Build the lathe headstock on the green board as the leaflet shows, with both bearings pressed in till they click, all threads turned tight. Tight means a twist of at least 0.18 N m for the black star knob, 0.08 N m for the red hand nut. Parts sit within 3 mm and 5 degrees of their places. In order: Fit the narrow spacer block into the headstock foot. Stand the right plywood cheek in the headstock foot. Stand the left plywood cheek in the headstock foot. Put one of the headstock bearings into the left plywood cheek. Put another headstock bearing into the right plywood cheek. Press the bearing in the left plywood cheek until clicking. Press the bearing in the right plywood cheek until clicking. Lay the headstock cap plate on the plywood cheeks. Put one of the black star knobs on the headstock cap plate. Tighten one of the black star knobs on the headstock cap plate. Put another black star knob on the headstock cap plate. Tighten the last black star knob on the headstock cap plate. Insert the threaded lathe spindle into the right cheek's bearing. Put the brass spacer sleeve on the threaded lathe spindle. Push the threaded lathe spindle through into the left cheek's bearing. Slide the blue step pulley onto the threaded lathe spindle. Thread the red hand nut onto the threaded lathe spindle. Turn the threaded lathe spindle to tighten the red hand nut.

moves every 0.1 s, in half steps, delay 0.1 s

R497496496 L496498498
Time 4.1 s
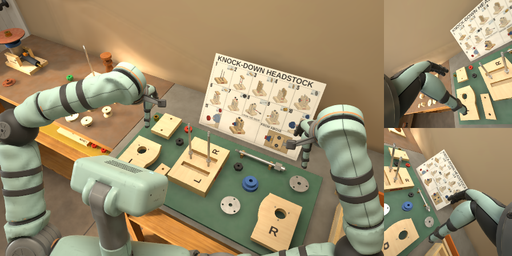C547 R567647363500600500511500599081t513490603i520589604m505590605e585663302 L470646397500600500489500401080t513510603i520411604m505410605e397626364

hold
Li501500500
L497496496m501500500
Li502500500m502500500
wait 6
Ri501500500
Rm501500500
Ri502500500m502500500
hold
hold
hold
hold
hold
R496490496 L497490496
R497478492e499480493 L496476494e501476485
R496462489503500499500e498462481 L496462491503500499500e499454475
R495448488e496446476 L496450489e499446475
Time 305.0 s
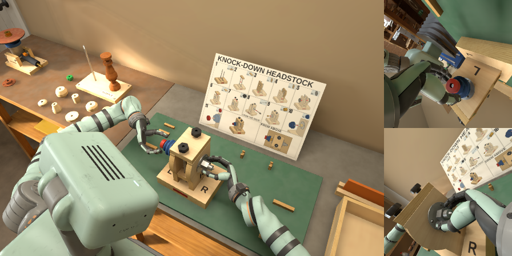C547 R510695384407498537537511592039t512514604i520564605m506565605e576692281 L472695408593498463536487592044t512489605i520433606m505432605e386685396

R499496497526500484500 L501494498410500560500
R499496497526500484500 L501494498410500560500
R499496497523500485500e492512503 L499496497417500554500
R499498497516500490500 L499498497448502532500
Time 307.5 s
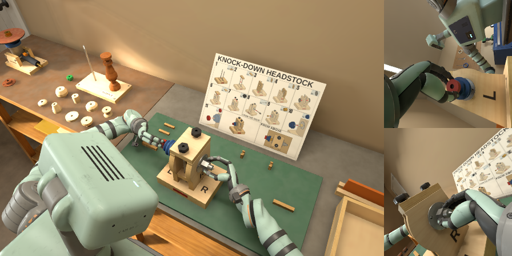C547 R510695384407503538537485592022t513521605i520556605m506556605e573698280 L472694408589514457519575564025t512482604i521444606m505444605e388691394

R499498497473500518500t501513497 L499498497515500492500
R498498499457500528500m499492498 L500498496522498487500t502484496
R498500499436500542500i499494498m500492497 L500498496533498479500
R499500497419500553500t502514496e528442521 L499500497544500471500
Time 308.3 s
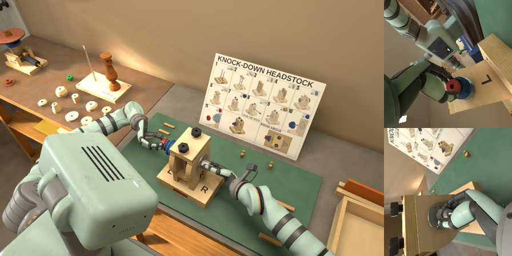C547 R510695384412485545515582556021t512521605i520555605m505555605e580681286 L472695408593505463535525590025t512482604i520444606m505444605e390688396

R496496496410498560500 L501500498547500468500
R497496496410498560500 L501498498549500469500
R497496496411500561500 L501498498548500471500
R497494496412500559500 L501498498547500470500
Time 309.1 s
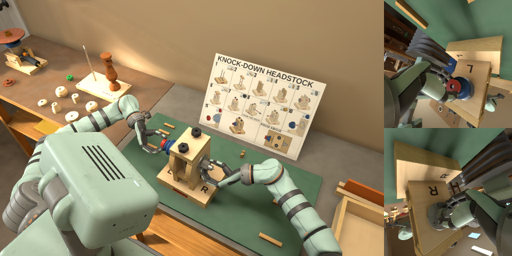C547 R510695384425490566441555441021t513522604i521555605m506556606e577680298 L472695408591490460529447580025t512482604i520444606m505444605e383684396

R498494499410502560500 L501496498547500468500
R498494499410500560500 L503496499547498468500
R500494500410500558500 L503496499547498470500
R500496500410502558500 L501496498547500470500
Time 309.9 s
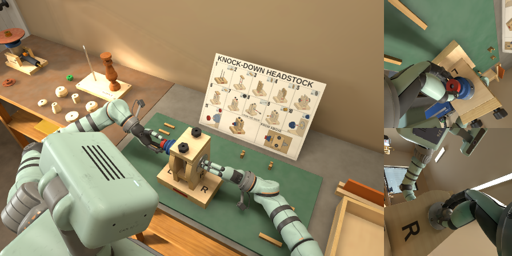C547 R510695384422517560459413471021t514522604i521555605m506555605e571692297 L472695408584482449491403520025t512481604i520443606m505444605e374687390

R502496501410500560500 L502496496547500468500
R503498499410500560500 L503494499547500468500
R503498499410500560500 L504494497547500468500
R502498501410500560500 L502494496546500467500
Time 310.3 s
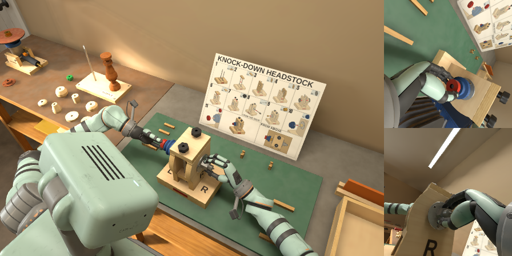C547 R510695384414518548502408538021t514521604i521555605m506555605e573693290 L472695408580483442468406484025t512481604i520443606m505444605e370692385

R501498498410502560500 L502494496545500469500
R501500498410502560500 L501494498547500470500
R500500500410500560500 L502494496547500468500e510542471
R498500499410498560500 L502494496547500468500
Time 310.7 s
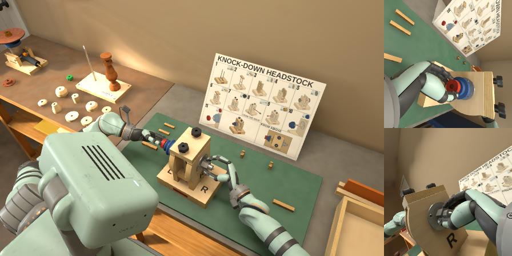C547 R510695384408507539534463586021t513521604i521554605m506555605e575693283 L473695408576487436448428454025t512481604i520443606m505444605e369698380

R497500496410498560500 L502494496547500470500t504485497m500509497
R498500495417500554500 L500494496544500471500
R500500496447502534500 L500494496525500481500
L500496496508500493500
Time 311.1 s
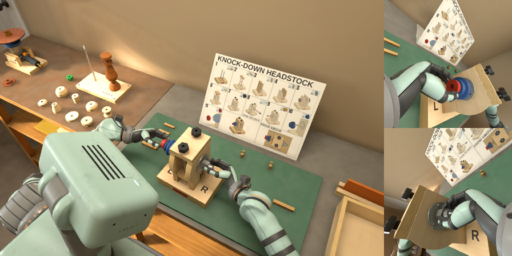C547 R510695384408492539533541585021t513522604i521554605m506556605e568704279 L473695409573493432435463433025t512481604i520443606m505444605e371707374

hold
hold
R499496497504500497500t501512497i499496499m499492497 L500494496496500503500t503488498i499509498m500506498
R499496497506500496500t500504499i500498500m500497499 L500494496493500505500t501496499i500503499m500502499
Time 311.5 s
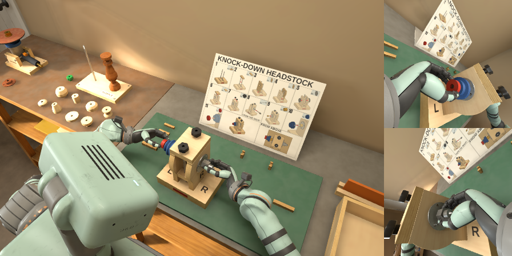C547 R510695384409491540531549582021t513522604i521554605m506556605e569704280 L473695409573494432434467432025t512482604i520444606m505444605e372708373

R499496497510498494500t500499500i500501500m500501500 L498496495489500508500t500501500i500499500m500499500
R497496496514498489500t500499500i500501500m500502500 L498496495483500512500t500501500i500499500m500499500
R497496496526500484500t500499500i500502500m500502500 L500496496470500519500t501502500i499498500m500499500
R499496497539500475500t500498500i500503500m500503500 L500496496457502528500t501503500i499498500m500499500
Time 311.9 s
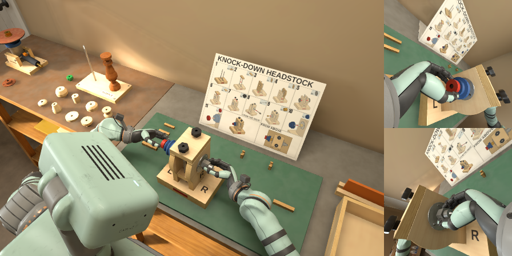C547 R510695384408493539533538586024t513520604i521556605m506557606e568704280 L473695408574491433438454437029t512483604i521442606m506441606e371706374

R497494496556500463500t499494500i500506500m500507500 L500498496440502539500t501505500i499493500m500494500
R498494499570500455500t499492500i500508500m500509500e553420524 L500500496423500551500t500507500i500489499m500490499
R503494499577502449500t500495500i499506500m500507499e560398541 L498498495416500556500t500504500i500491499m500490499
R505494498579502450500t500498500 L497498496416500556500i500496500m500496500
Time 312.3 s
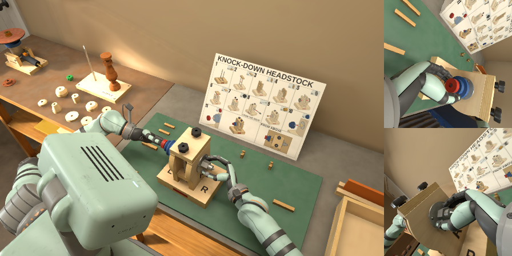C547 R510695384407501537537495593034t513515605i521561605m506562605e573698281 L473695408577484438454418465039t513487605i520435606m506436606e369696382

R498492495577498449500m499500500 L497498496416500556500i500501500e531462540
R496494494577498449500m500498500 L497496496416500556500m500502500
R496494494577498449500 L498494495416500556500
R497494496577498449500m500499500 L498494495416502556500
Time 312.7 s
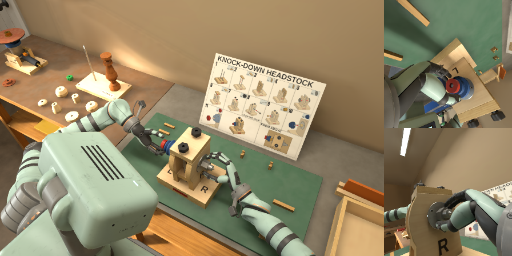C547 R510695384411514544519425564040t513513605i520565605m505566605e576691287 L473695408586482453499406535045t512489604i520432605m506432605e375687390

R497496496577500449500 L498494495416502556500
R497496496577500449500 L500496496416500556500
R498496495577498449500 L500494496417500554500
R496496494577498449500 L500494496417500554500
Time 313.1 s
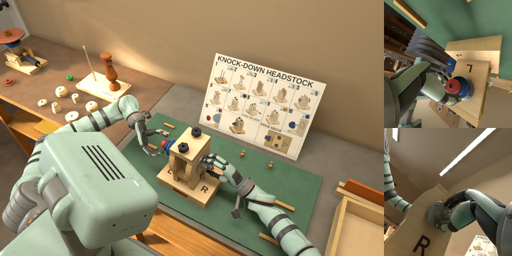C547 R510695384418519554484402509039t513513605i520565605m505565605e573692293 L473695408592491462531455584044t512489604i520432605m506432605e383684396

R496496496577500449500 L500494496416500556500
R497498496577500449500 L499494497417500554500
R498500495577500449500 L499494497417500554500
R498498495571500453500 L499494497421500550500
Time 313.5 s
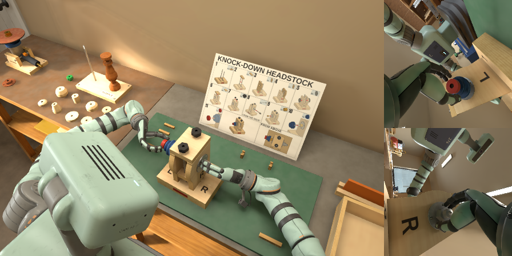C547 R510695384423515563453421461039t513513605i520565605m505565605e572691299 L473695408593504463535520591044t512489604i520432605m506432605e389686396

R499498497544498471500 L499496497451500531500
hold
R499496497501500498500
R499496497
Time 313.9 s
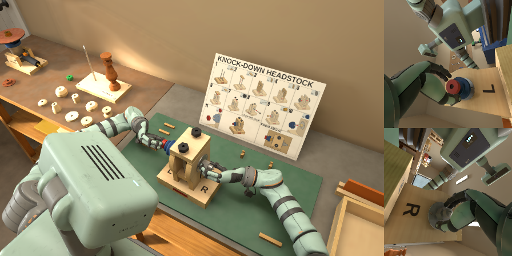C547 R510695384426509566439451438039t513513605i520565605m505565605e572688301 L472695408591512460525560576044t512489604i520432605m506432605e389689395

hold
Rt500503500i500498500m500498500 Lt500497500i500503500m500503500
Rt500505500i500496500m500495500 Lt500495500i500505500m500505500
Rt500505500 Li500505500
Rt500505500i500496500m500495500 Lt500495500i500505500m500505500
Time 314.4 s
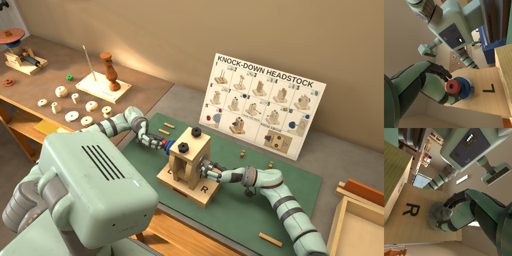C547 R510695384426509566438451438034t513516605i520562605m505562605e572688301 L472695408591512460525560576038t512487604i520436605m506435605e389689395

Rt500505500i500496500m500495500 Lt500496500i500505500m500505500
Ri500496500 Lt500496500i500505500m500505500
Rt500499500i500496500m500495500 Lt500501500i500505500m500505500
Ri500496500m500495500 Lt500501500i500505500m500505500
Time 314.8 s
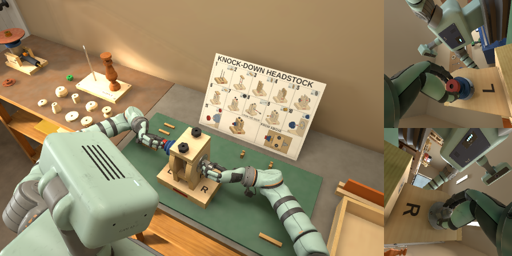C547 R510695384426509566438451438026t513519605i520558605m505557605e572688301 L473695408591512460525560576029t513483605i520441605m506441605e389689395

Rt500502499i500501500m501500500 Lt500499500i500501500m499500500
Rt501510498i500499500m500499499 Lt501491498i500502499m500501499
Rt501516496i499497499m500497498 Lt501484497i499504498m500504498
Rt502519495i499493498m499493497 Lt502482496i499507498m500507498
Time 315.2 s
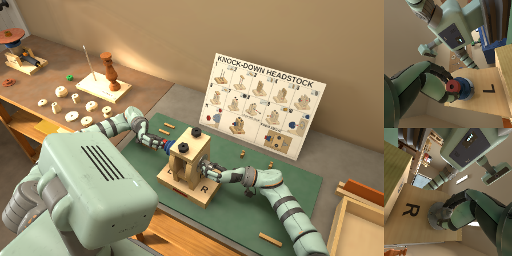C547 R510695384426509566438451438024t513520604i520558605m506556605e572688301 L472695408591512460525560576027t513483604i520443605m505442605e389689395

R499496497499500502500t501516496 Li499508498
R499496497494500504500t501513497 L500494496506500496500i499509498m499508497
R499496497487500509500t500510498i499495499m500494498 L500496496514502489500
R499496497473502518500 L500496496528502480500t501484496
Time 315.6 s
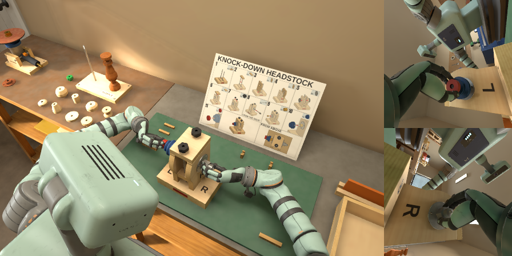C547 R510695384425510566440447440022t513522604i520557605m505556605e572688301 L472695408591511460527557578025t513481604i520443605m505443605e389689395

R499496497457502528500e498508495 L500498496543500472500m500506498
R501494498436500542500 L500498496563500460500
R500494500419500553500 L500498496580500448500t499489498i499506499m500504499
R500496500415500558500 L500498496587500443500t499488498
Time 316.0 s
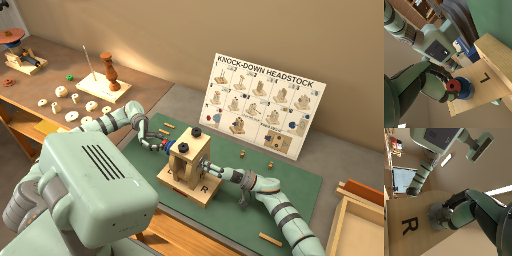C547 R510695384422516561458415469022t513521604i520556605m505556605e572690299 L473695408593503463536514592025t514481604i520443605m505443605e389687396

R503496499412500559500t501512497 L502500496590500442500t499487497i499508498m500506498
R502496501412500559500t501514496 L501498498590500442500t499485497i499509498
R500498500413500557500t501516496i499495499m500494498e512496472 L501498498590500442500t500484496m500507498
R503498499412500559500m500493498 L503498499590500442500
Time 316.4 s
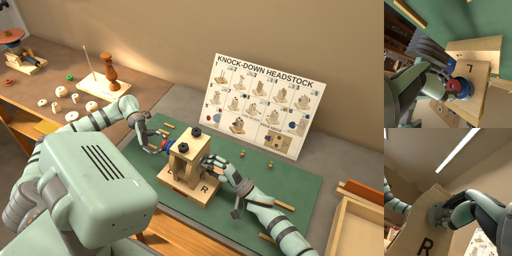C547 R510695384415518550494403525022t512521604i520556605m505555605e573693292 L473695408591490461528447580025t513481604i520442606m505443605e383684396

R502498501412502559500 L503498499587500443500m500507497
R502498501412502559500 L503496499588500441500
R501500498413500557500 L503496499587500443500e470536467
R500500500424500549500 L503496499576500451500
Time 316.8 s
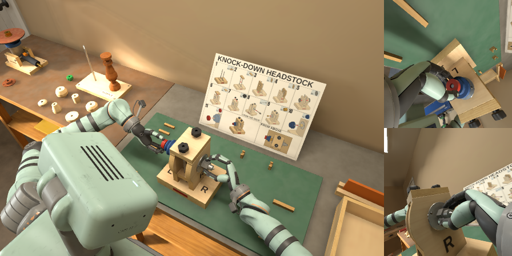C547 R510695384409510540530447580022t512521604i520555605m505556605e575692285 L473695408585481450493403525025t513480604i520442606m505443605e374686391

R498500499436500542500 L504496497564500458500
R499500497446498536500t503516495 L504496497554500464500
R500500496453498530500 L502496496545500469500
R499500497461500525500t503513497i500496499 L502496496538500474500
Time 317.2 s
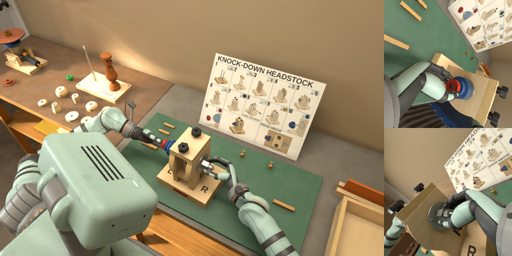C547 R510695384407498537537510592021t511522604i520555605m506556605e570702279 L473695408578484439459413471025t513480604i520442606m505443605e370694384

R499500497467502521500t503510497i500497499m499493497 L504496497531498478500t499486496i499510497
R499500497474500516500t503512497i499496499m499492497 L502496496525500481500
R499500497480500512500t504514497i499496499m499491497 L502496496520500488500
R500500496487500507500t504514496m499490496 L502494496511500492500
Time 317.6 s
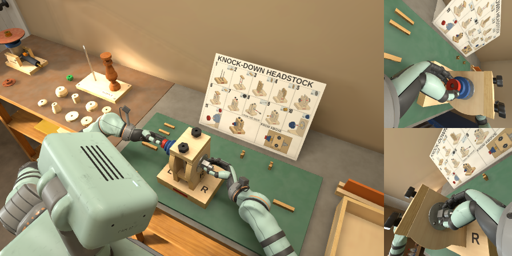C547 R510695384408493539534536587021t511523604i521555605m506557605e567705279 L473695408576487436447429453025t515480604i520442606m505443605e369699380

Rt505516495i498494498m499489496 Lt496486496
Rt505515496m499488496
hold
Rt504512497i499496499m500491497 Lt496490497i499508498m501505498
